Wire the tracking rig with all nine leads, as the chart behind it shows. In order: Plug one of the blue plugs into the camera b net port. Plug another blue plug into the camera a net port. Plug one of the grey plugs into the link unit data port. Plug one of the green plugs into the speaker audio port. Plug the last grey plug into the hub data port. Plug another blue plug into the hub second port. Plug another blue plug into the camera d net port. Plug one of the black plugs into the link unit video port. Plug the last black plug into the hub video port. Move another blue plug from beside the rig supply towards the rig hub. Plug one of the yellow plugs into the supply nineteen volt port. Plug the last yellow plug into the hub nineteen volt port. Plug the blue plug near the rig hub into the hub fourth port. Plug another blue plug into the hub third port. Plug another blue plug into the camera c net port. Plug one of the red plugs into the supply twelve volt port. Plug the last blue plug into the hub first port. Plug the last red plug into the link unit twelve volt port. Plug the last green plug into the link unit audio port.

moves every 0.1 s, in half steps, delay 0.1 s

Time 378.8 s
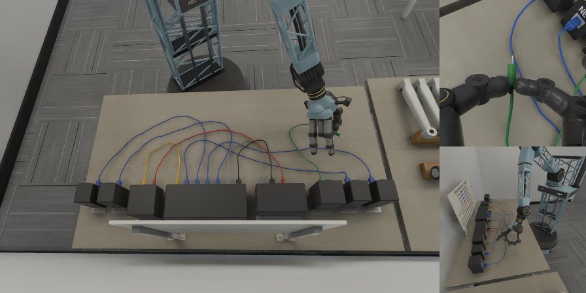C567 R590720350546574450436488424004t500484658i530594676m500511661r470606671e509567401

R443494449495554509500r500496502
R445496451495552509500r500496502
R446496455496550507500r500496502
R448496456496550507500
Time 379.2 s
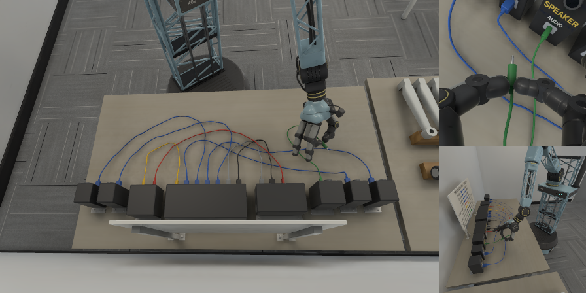C567 R575719337516574434411483459004t500484658i530594676m500511661r470600674e525564414

R448498453498550509500r500497501e524520506
R445500451498550509500e502528480
R433504443499550507500r500497501
R433510440499548507500
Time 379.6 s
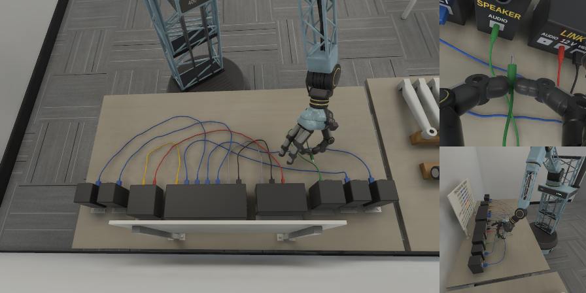C567 R564718328492573432403479489004t500484658i530594676m500511661r470597675e527567413

R450532448500536506500
R473556458500518503500
R490556472499506501500t500514491m500477484r500499501
R498538485
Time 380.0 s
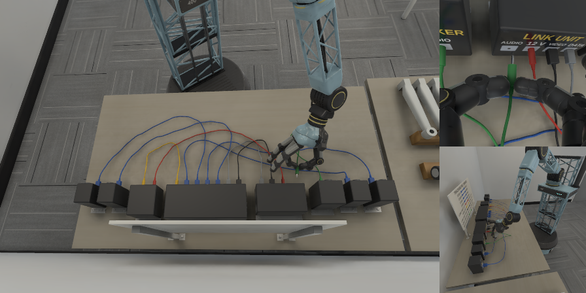C567 R553727316472573437404476515004t500484658i530594676m500511661r470595676e527582405

R499518489t500515490m500476483
R500508492t500513492i500499500m500479486r500498500
R501500493t500509494i500497501m500484490r500498501
Rt500508496m500487493r500498501
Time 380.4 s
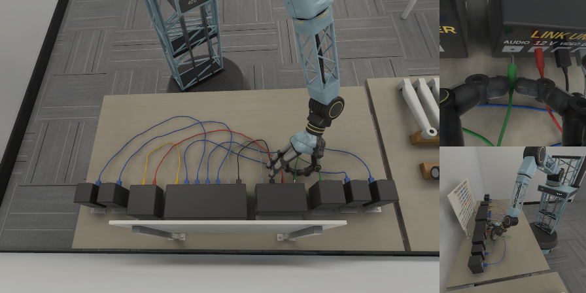C567 R553731314472572437404476515004t500484658i530594676m500511661r470594677e528585404

Ri500499500r500499500
Ri500501500r500500499
hold
hold
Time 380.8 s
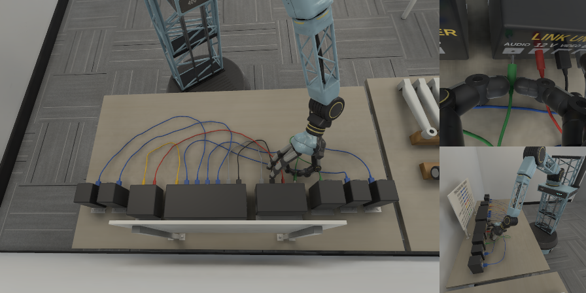C567 R553731314472572437404476515004t500484658i530592677m500511661r470592677e528585404

R498500496501502501500
R497502495
R498504493
R500502494500502500500
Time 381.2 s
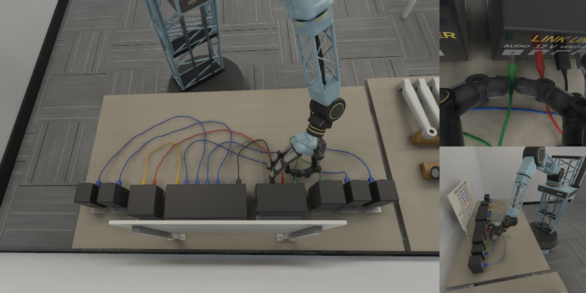C567 R553731313471573438404476516004t500484658i530593677m500511661r470593676e527585403

R500500494
R500500494
R498500496
R498500496
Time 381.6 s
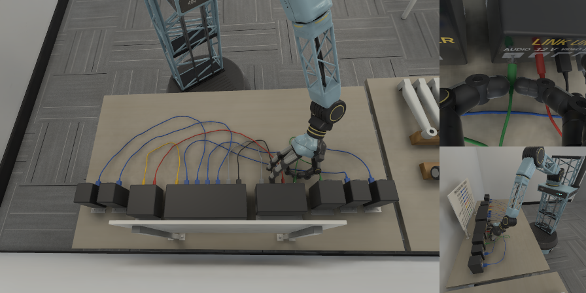C567 R553731312470573438405475517004t500484658i530593677m500511661r470594676e527586402

R496500496
R494500495
R492498491t500509495i500501499m500485491r500501500
R492498488t500510494m500483490
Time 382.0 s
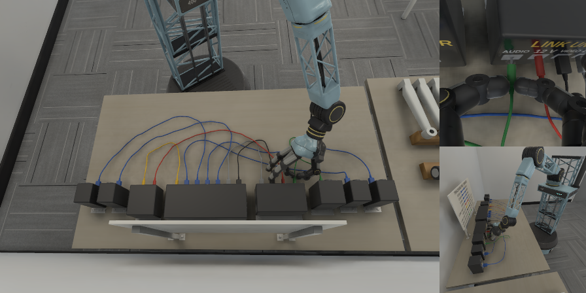C567 R552731311471573438404476517004t500484658i530593677m500511661r470594676e527586402

R493498483t500512493m500481488
R495500482t500513492m500478486
R496500483t500515491m500476484
R496500483t500516490m500474482
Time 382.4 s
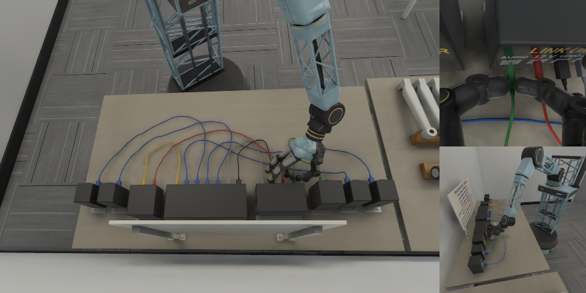C567 R552731309471573438404475516004t500484658i530594676m500512661r470595676e526587401

R496500483
R496500483
R497498492m500473481
R497498500
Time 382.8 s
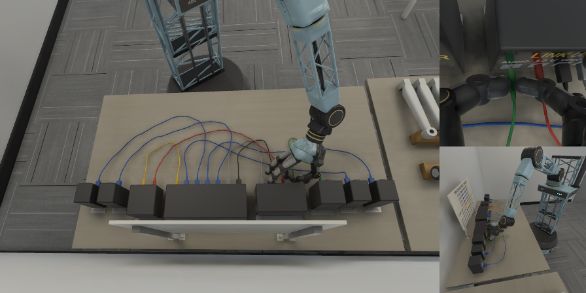C567 R552731308470573438405475517004t500485657i530595676m500512662r470595676e525588401

R499498501
hold
hold
Rt500513492i500502500m500476482r500503499
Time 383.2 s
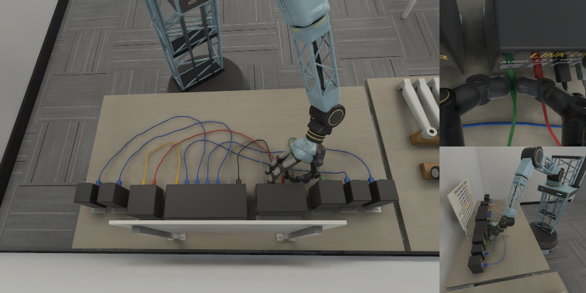C567 R552731308470573438405476517003t500485657i530594676m500512663r470595676e525587401

R500500500t500506496i500508496m500487490r500513493
Rt500497500i500517491m500501496r500521488
Rt500494501i500519488m500507498r500517490
Rt500493501i500517489m500508498r500516489
Rt500495501i500513490r500512491
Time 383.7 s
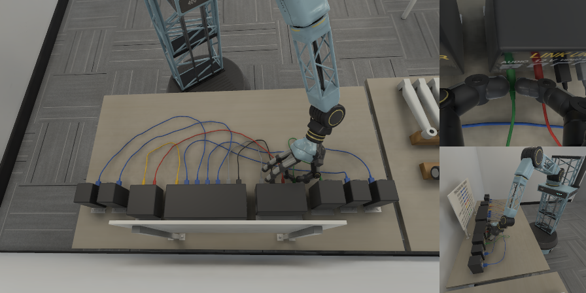C567 R552731308470573438405475517006t500483657i530609668m500513660r470613666e525588401

Rt500498500i500509493m500502500
Ri500507495
R498502506500496503500
R494506516501488511500r500502498
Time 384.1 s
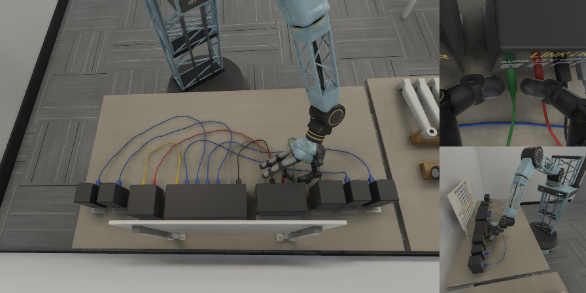C567 R552731308470573438404476517017t500479658i530623658m500519660r470623658e526588401

R493508517499488513500
R496508510
R499506501
R499504499501500501500
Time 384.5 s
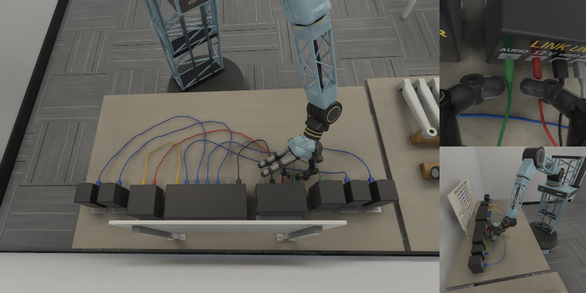C567 R551733311470571436405469510017t500479658i530625657m500519660r470623659e528588402

hold
R500500500500500500500
R500498500t500503500m500497500r500502498
Rt500505500m500495500
hold
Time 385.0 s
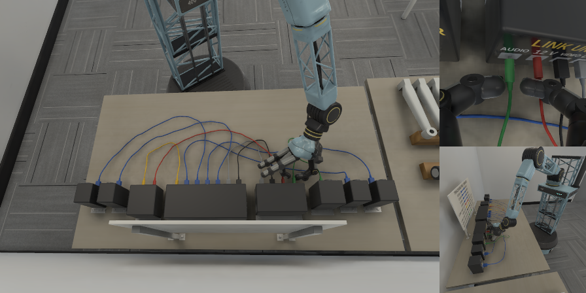C567 R550733311470571436406469510016t500479658i530625657m500518660r470623659e528588402

Rt500504500m500495500
Rt500499500m500495500
Rt500498500m500495500
Rt500502498m500497498
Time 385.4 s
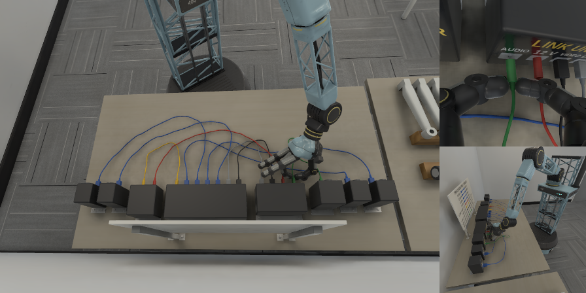C567 R551733311470571436406469510006t500483658i530625657m500513660r470622660e528588402

Rt500508496i500496503m500491494r500499501
Ri500493506r500494505
Rt500508496i500493506m500490494r500491507
R499500499t500508496i500492506m500489494r500491507
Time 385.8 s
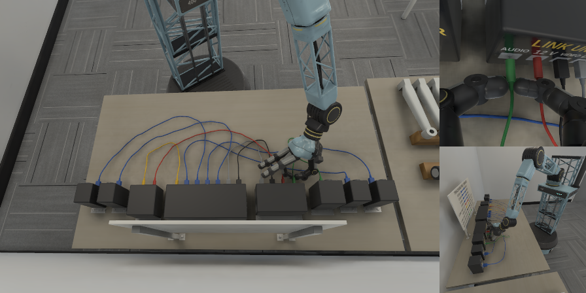C567 R551733311470571436406469510004t500483658i530620661m500511659r470619662e528588402

R500500497i500492506r500492506
R500500494t500509495i500492506m500487493r500493505
R498498490t500511494i500492505m500485491r500496503
R499498486t500512493i500492505m500483489
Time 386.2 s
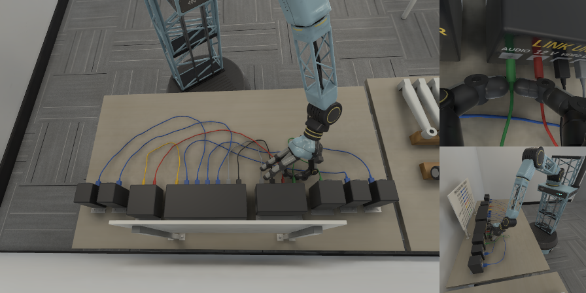C567 R551733311470571436406469510004t500483658i530612667m500511659r470610669e528588402

R498496482t500514493i500493504m500480488
R498498482t500515492i500492504m500478486
R498500482t500515491
Rt500515491i500494503m500477485
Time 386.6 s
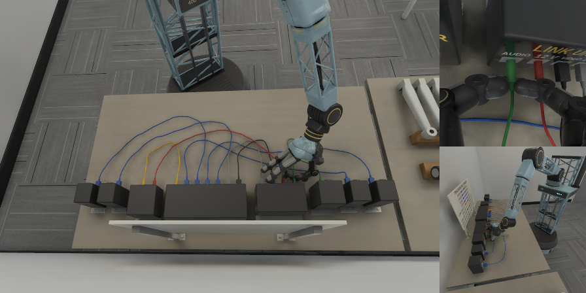C567 R551733309470571436406469510004t500484658i530603673m500511659r470608670e527589402

R498500487i500494503
R498500490
R498500496
R499498499
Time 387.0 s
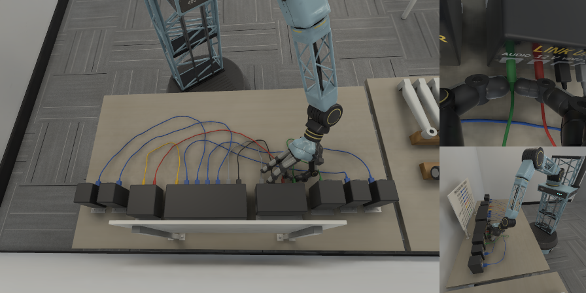C567 R551733309470571436406469510004t500484658i530598675m500511659r470608670e527589402

hold
R497500497
R499500499
hold
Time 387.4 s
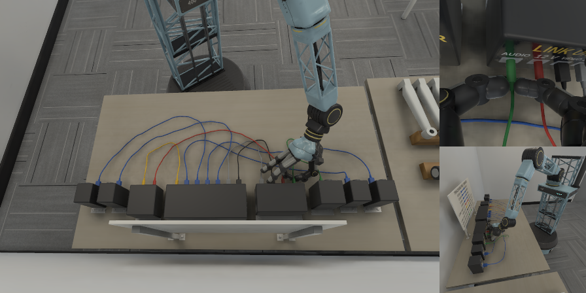C567 R551733309470571436406469511004t500484658i530597675m500511660r470608670e527589402

Rt500514492i500500499m500479487r500501499
Rt500507495i500506497m500490493r500506496
Rt500498500i500520488m500503499r500510492
Rt500495500i500524485m500507500r500511492
Rt500495501m500509501
